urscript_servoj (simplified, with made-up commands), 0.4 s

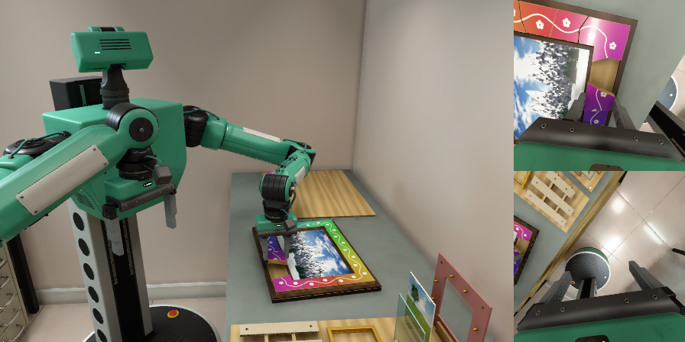R joints 85 49 -58 123 -77 115 -104, 448 -226 292, 0 -1 -100, 0 -100 1, 110. L joints 63 43 -74 119 72 -97 27, 480 166 52, -1 0 -100, -70 -71 0, 50. Torso joints 558. Base. Camera 981 -581 638, -57 75 -35, 80 60 -1
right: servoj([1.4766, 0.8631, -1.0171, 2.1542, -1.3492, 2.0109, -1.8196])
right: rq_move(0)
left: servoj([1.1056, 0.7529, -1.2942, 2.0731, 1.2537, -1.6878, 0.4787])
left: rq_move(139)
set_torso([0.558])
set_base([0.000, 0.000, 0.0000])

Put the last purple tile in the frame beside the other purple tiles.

left: servoj([1.0794, 0.7540, -1.3108, 2.0605, 1.2213, -1.6620, 0.4605])
left: rq_move(162)
set_base([0.000, 0.000, -0.0003])
